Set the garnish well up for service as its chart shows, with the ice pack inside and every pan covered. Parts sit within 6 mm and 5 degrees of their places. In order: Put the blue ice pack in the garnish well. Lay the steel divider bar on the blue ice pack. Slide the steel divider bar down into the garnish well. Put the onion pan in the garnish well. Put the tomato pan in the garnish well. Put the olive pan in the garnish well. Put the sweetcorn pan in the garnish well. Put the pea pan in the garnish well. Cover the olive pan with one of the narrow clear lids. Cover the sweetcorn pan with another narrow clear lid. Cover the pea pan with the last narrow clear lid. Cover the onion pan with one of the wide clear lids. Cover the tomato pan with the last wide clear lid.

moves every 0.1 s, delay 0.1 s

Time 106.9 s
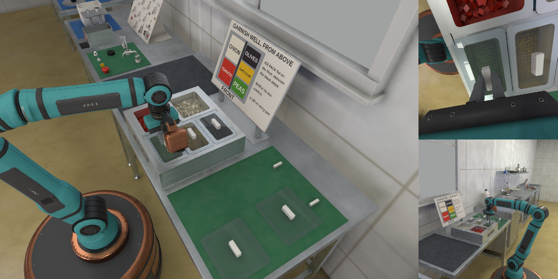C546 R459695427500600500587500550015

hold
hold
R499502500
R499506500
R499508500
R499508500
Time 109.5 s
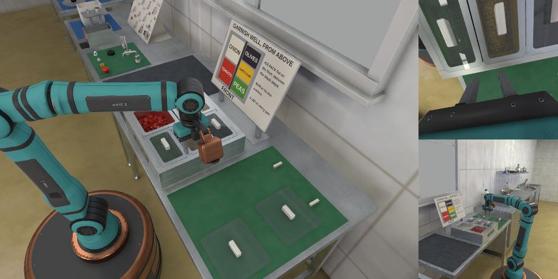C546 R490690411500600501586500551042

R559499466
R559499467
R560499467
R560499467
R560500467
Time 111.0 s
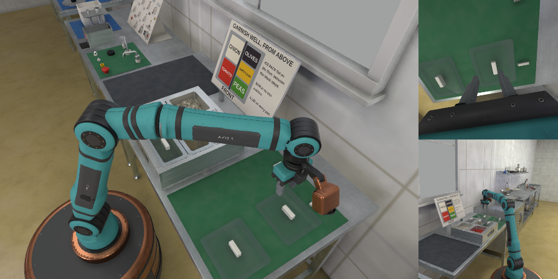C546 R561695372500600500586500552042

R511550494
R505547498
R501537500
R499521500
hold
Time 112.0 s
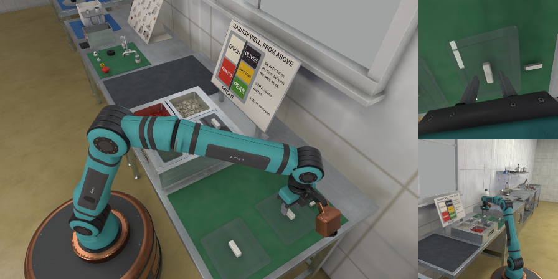C546 R567717369500600500586500552042

R499512500
R499517500
R499517501
R499511501
R499505501
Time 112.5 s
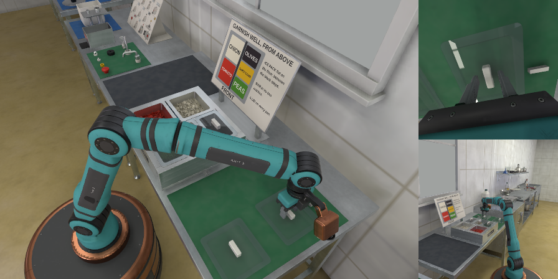C546 R567723369500600500586500552042

hold
hold
hold
R499499501500500500460
R499499501500500500460
R499499501500500500460
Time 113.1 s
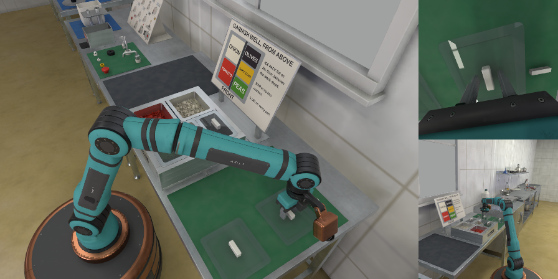C546 R567724369500600500586500552019

hold
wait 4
R499487500
R499474500
R499456500
R498443501
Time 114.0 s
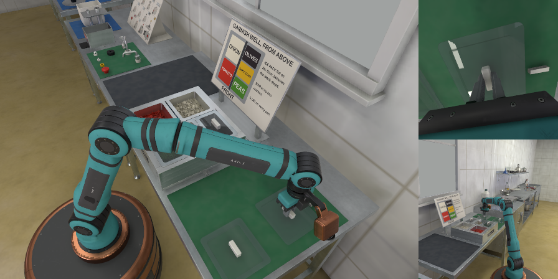C546 R567721369500600500586500552015

R497436504
R494435507
R490443514
R484454521
R476467532
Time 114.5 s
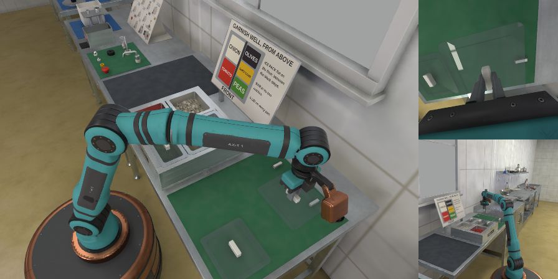C546 R566697371500600500586500551015

R470477541
R463486550
R460493554
R458497557
R457498558
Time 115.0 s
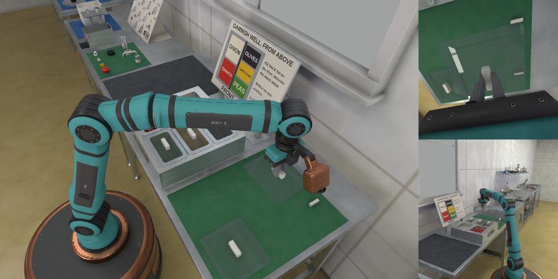C546 R554688387500600500586500551015

R457498558500501500500
R457498558
R457498558
R457498558501500500500
R458498558
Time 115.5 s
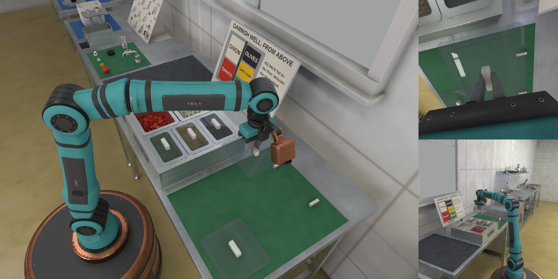C546 R536688411500600499586500551015

R458498558
R458499558
R457498558
R457498558
R457498557
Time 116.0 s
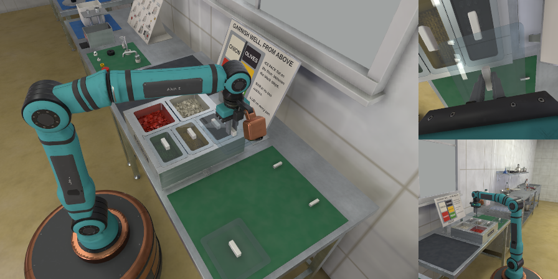C546 R518688436500600499586500551015

R458499557
R458499557
R458499558
R457498558
R457498558
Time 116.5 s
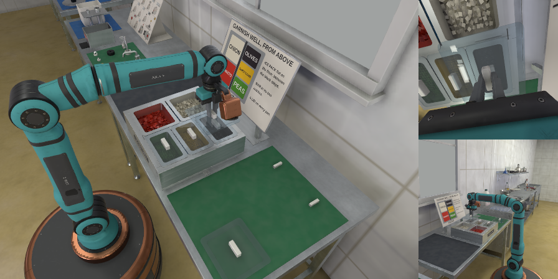C546 R501688460500600499586500551015

R458498557501501500500
R460499553
R464501548
R471507538
R479513529
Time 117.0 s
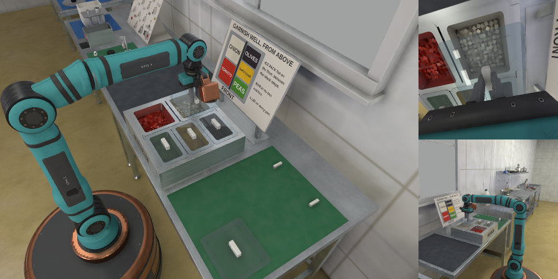C546 R484688483501600500587499550015

R487520517500500501500
R493522509
R496516503
hold
hold
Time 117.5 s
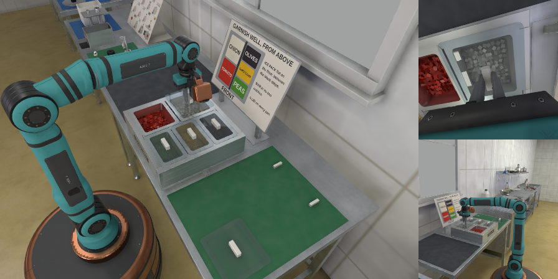C546 R478696491500600499587500550015

hold
R500499499
hold
R500499498
R500499498
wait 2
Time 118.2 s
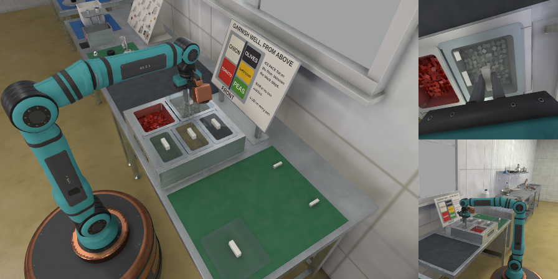C546 R478697491500600500587500550015

hold
R500502498
R500505498
R499508499
R499508499
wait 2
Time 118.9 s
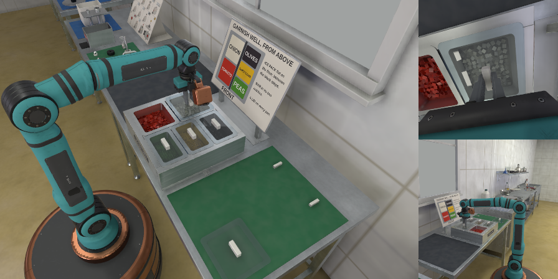C546 R478699490500600500587500550015

hold
R499499499500500500523
hold
R499498499
R500495499
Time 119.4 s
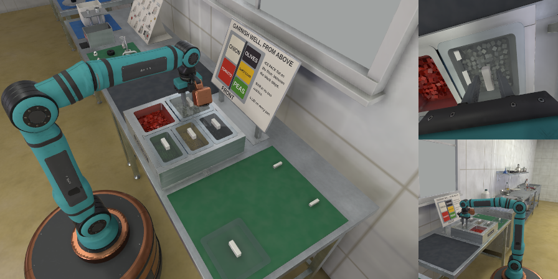C546 R478700490500600500587500550039

R500488497
R501480493
R503476485
R505477475
R509483460
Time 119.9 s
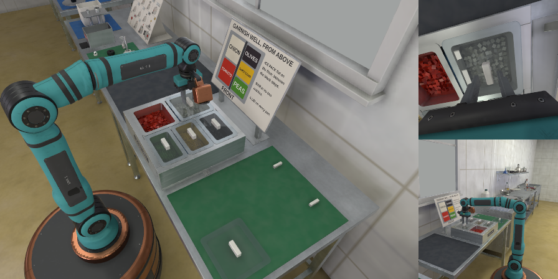C546 R479694488500600500587500550038

R513490447500500500504
R516495437
R517498432
R517498429
R517499428
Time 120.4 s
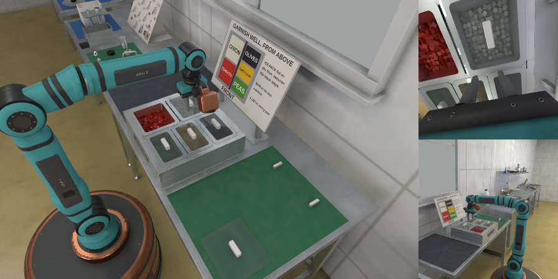C546 R485691468499600500587500550042

R518499428
R518499427
R518499427499500499500
R518499428
R518499428
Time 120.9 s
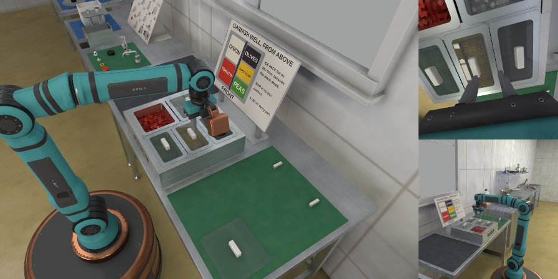C546 R493691438499600501587500550042

R518500428
R518500428
R518500428
R518499428
R518499428
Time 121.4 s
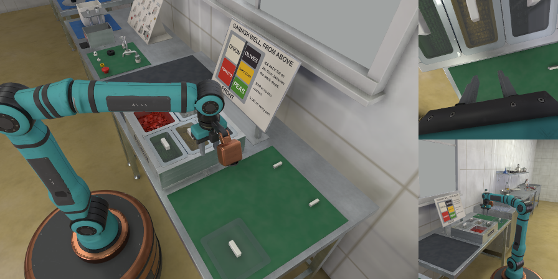C546 R500691408500600501587500550042

R517499428
R518500428
R518499428
R518499428
R518500428
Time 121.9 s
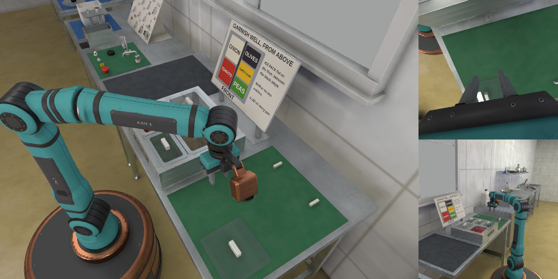C546 R508690379500600501587500550042

R518501429
R517506433
R515513438
R512524449
R510535460
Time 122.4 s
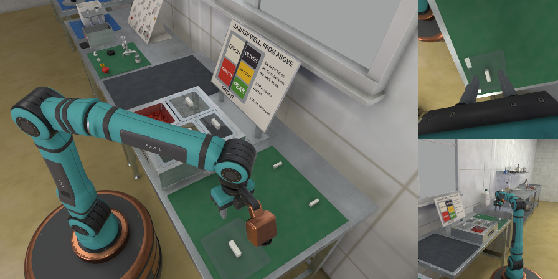C546 R516692350500600501587500550042

R507546473
R504553483
R501550492
R500540497
R499523500
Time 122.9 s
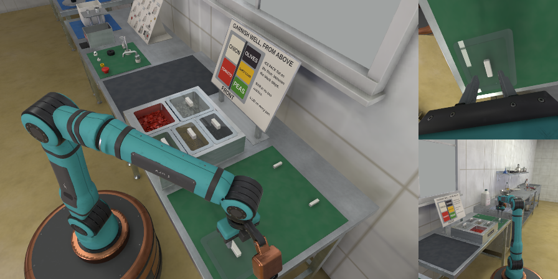C546 R519711338500600500587500550042

R499510500
hold
hold
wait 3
R499498502
R498498503
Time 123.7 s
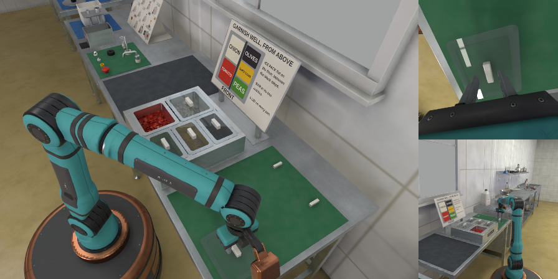C546 R519717337500600500587500550042

hold
hold
R499498501
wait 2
R499505501
R499512500
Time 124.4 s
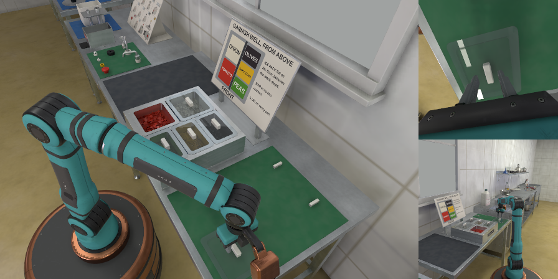C546 R519717338500600500587500550042

R499517500
R500517500
R499512501
hold
hold
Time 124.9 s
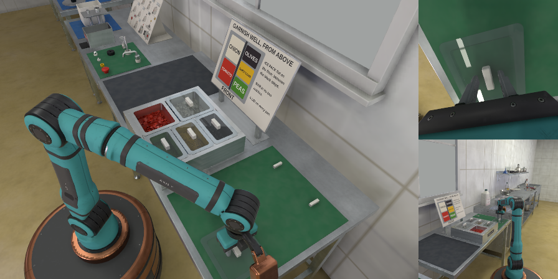C546 R519724338500600500587500550042

hold
R499498501500500500460
R499498501500500500460
R499498501500500500464
hold
hold
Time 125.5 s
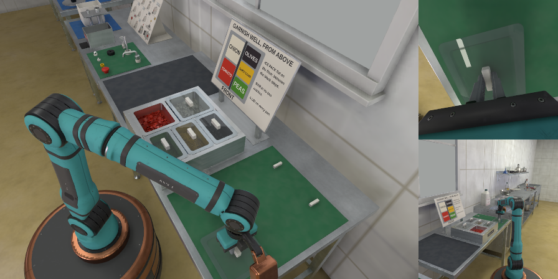C546 R519724338500600500587500550015

hold
R499487500
R499474500
R499456500
R498443501
R497436504
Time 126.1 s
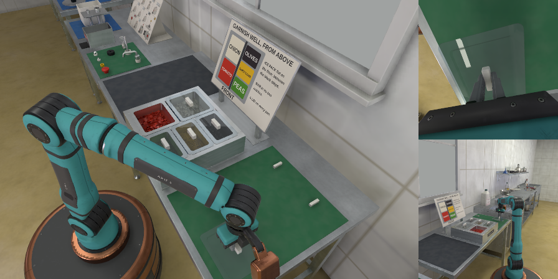C546 R519712338500600500587500550015

R495436508
R491444516
R486454524
R479467535
R473477545
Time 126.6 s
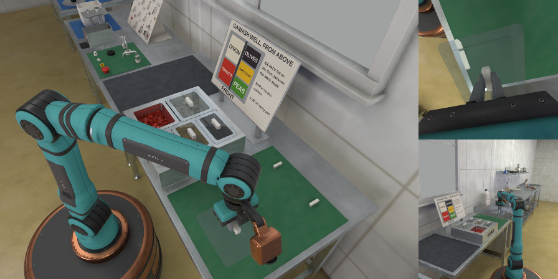C546 R516692343500600500587500550015

R468487553
R465493559
R463497562
R463498563
R463499563
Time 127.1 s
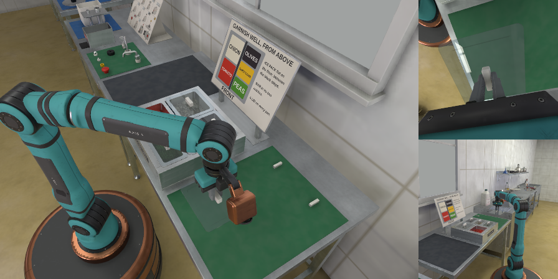C546 R503688366500600499587500550015

R463499562
R463499562
R463499562
R463499563
R463499563
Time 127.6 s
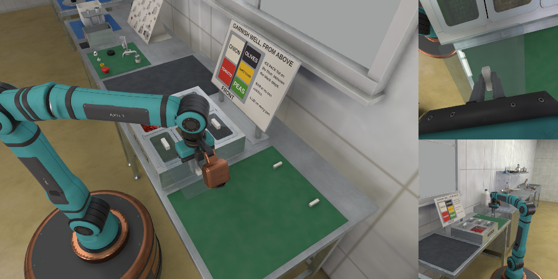C546 R488688392500600499587500550015

R463498563
R463499562
R463499562
R463499562
R463499562
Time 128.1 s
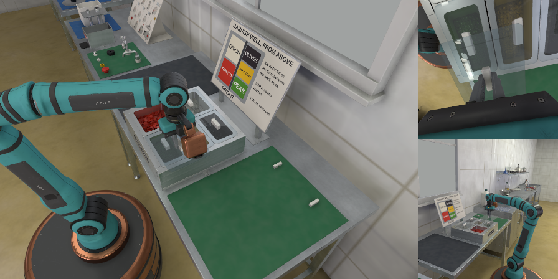C546 R471688421500600499587500550015

R463499562
R463499563
R463499563
R463499563
R463499562
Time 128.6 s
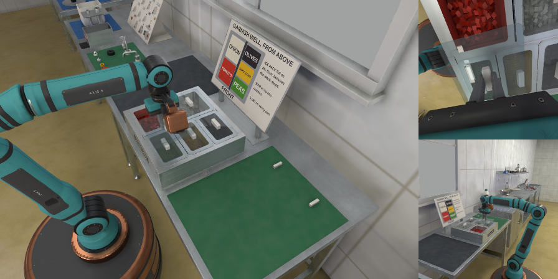C546 R457688444500600499587500550015

R465499559
R468501554
R474507544
R481513533
R488519520
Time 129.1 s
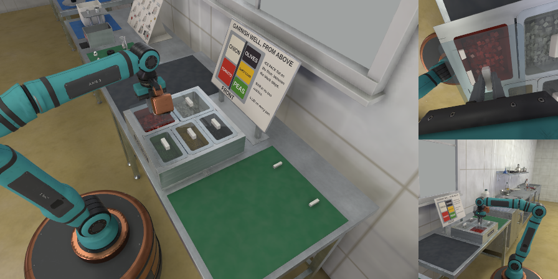C546 R444689466500600499587500550015

R493522511
R497517505
hold
hold
hold
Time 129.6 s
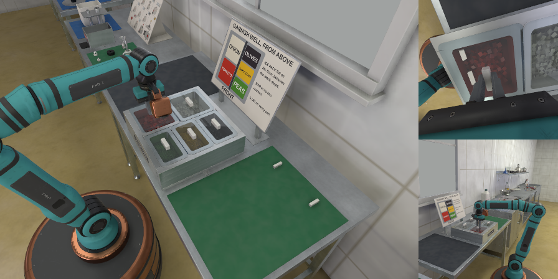C546 R442696470500600500587500550015

hold
hold
R499499499
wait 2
R499503499
R500506498
R500508499
R499508499
hold
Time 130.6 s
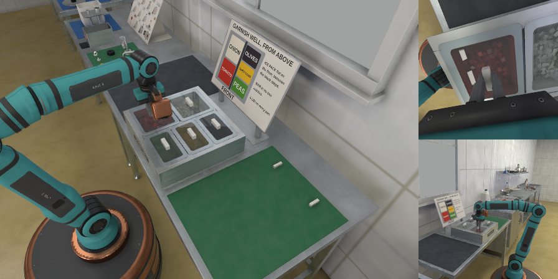C546 R442698470500600500587500550015

hold
hold
hold
R499499500500500500523
R499498500
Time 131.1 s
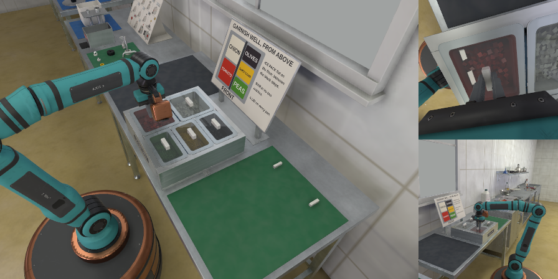C546 R442699470500600500587500550015

hold
R500496499
R500490499
R499480499
R499466498
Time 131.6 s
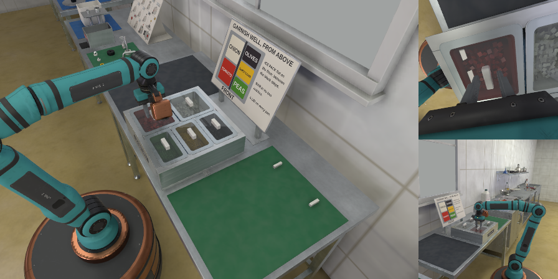C546 R442697470500600500587500550038

R501453496
R504445490
R507442484500500500540
R510446477500500500540
R511452473500500500540
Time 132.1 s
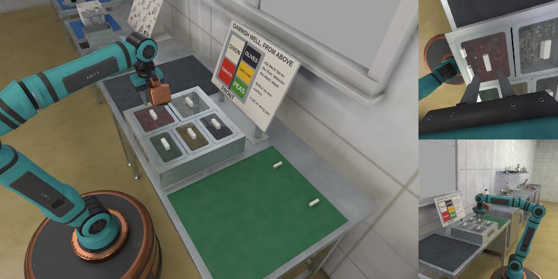C546 R444678466500600500587500550051

R511463474500500500540
R509474479499500500531
R506485487
hold
R500497497
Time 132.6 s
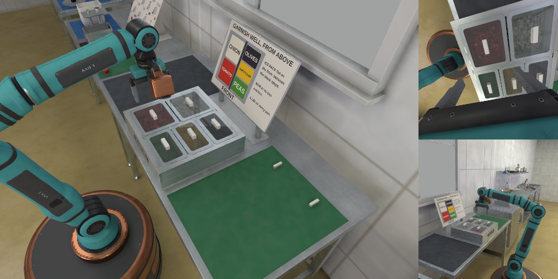C546 R448665458500600500587500550110

hold
hold
hold
hold
hold
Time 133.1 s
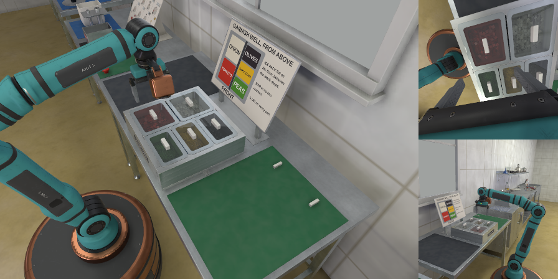C546 R448665457500600500587500550110

hold
R499499500
hold
hold
hold
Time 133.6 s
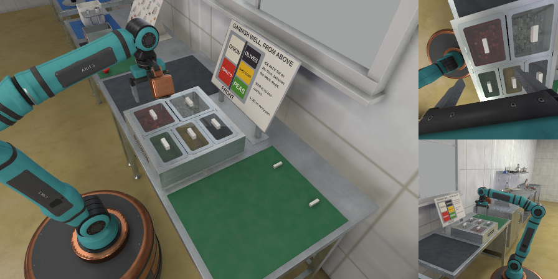C546 R448665457500600499587500550110

done
